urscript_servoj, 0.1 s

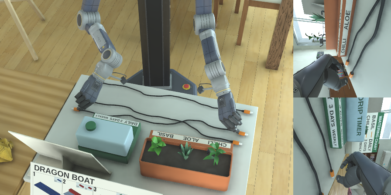R joints 40 22 -67 80 -37 -71 21, 538 -296 807, 3 -73 -69, 100 0 4, 12, tips 15 27 125, 16 66 125, 6 43 75, -10 40 66, -22 39 60. L joints 10 26 -6 63 -24 -35 -26, 651 342 806, 27 66 -70, -94 34 -4, 12, tips 15 -28 124, 15 -65 125, 6 -44 74, -10 -40 66, -21 -39 60. Torso joints 606. Base. Camera 1593 76 2045, -66 -6 -75, -4 100 -5
servoj([0.6957, 0.3790, -1.1697, 1.3947, -0.6406, -1.2358, 0.3590]) # right
rq_move(223) # right
set_thumb([0.015, 0.027, 0.125]) # right
set_index([0.016, 0.066, 0.125]) # right
set_middle([0.006, 0.043, 0.075]) # right
set_ring([-0.010, 0.040, 0.066]) # right
set_little([-0.022, 0.039, 0.060]) # right
servoj([0.1689, 0.4484, -0.0984, 1.0936, -0.4244, -0.6073, -0.4456]) # left
rq_move(224) # left
set_thumb([0.015, -0.028, 0.124]) # left
set_index([0.015, -0.065, 0.125]) # left
set_middle([0.006, -0.044, 0.074]) # left
set_ring([-0.010, -0.040, 0.066]) # left
set_little([-0.021, -0.039, 0.060]) # left
set_torso([0.606])
set_base([0.000, 0.000, 0.0000])

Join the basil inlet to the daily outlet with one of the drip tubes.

servoj([0.6919, 0.3698, -1.1694, 1.3595, -0.6486, -1.2109, 0.3825]) # right
rq_move(224) # right
set_thumb([0.015, 0.028, 0.124]) # right
set_index([0.015, 0.066, 0.125]) # right
set_little([-0.021, 0.039, 0.059]) # right
servoj([0.1615, 0.4457, -0.0944, 1.0557, -0.4576, -0.5778, -0.4129]) # left
rq_move(223) # left
set_thumb([0.015, -0.028, 0.125]) # left
set_index([0.015, -0.066, 0.125]) # left
set_ring([-0.010, -0.040, 0.067]) # left
set_base([0.000, 0.000, 0.0001])
